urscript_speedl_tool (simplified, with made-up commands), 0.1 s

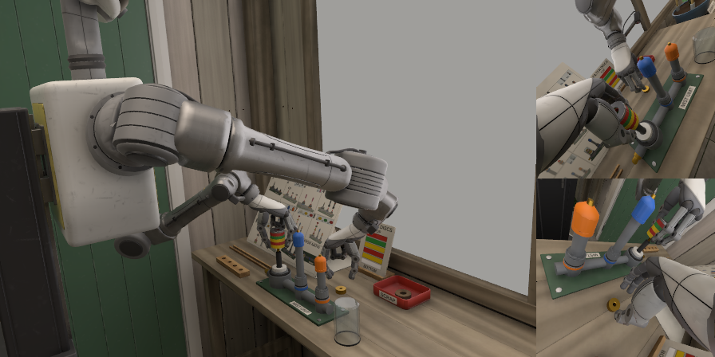R 164 529 1135, 0 100 0, -92 0 39, 42, tips 14 21 134, 26 80 135, 7 80 135, -11 43 71. L -3 449 1196, 5 100 0, -100 5 -4, 34, tips 14 -25 134, 26 -75 135, 7 -75 135, -11 -47 60. Base. Camera 585, -1 21 98, 100 7 0

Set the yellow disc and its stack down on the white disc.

right: speedl(in_tool([0.000, 0.000, 0.000, 0.00, 0.00, 0.00]), a=5)
right: rq_move(152)
right: set_thumb([0.000, 0.000, 0.000])
right: set_index([0.000, 0.000, 0.000])
right: set_middle([0.000, 0.000, 0.000])
right: set_ring([0.000, 0.000, 0.000])
left: speedl(in_tool([0.001, 0.001, 0.037, 0.00, 0.00, 0.00]), a=5)
left: rq_move(208)
left: set_thumb([0.000, 0.000, 0.000])
left: set_index([0.000, 0.000, 0.000])
left: set_middle([0.000, 0.000, 0.000])
left: set_ring([0.000, 0.000, 0.000])
set_base([0.000, 0.000, 0.00])
